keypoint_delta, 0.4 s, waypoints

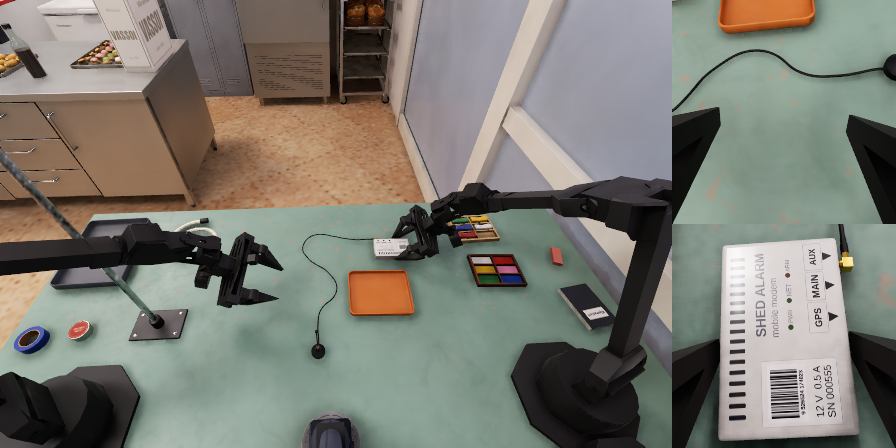R 167 654 523, -59 81 -1, -2 0 100, 66. L -133 572 360, 71 70 6, -6 15 -99, 66. Head -3 47. Camera 668, 0 73 68, 100 0 0

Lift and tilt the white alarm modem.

R500501500500501504500501495 L500500500501500500500500500 E499500
